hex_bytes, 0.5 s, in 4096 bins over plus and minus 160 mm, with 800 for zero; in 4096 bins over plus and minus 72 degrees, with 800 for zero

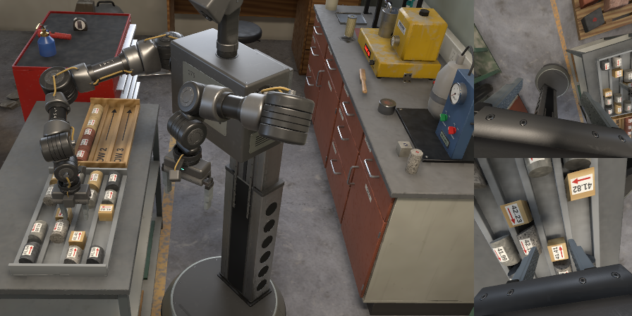R -470 1205 1223, 0 100 1, 100 -1 4, 56. L -81 887 987, 0 100 0, -88 0 48, 110. Base. Camera 2128, 3 61 79, 100 -5 0

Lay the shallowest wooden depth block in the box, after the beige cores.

66082B88D8008008007E38027FC801800800800000800800800
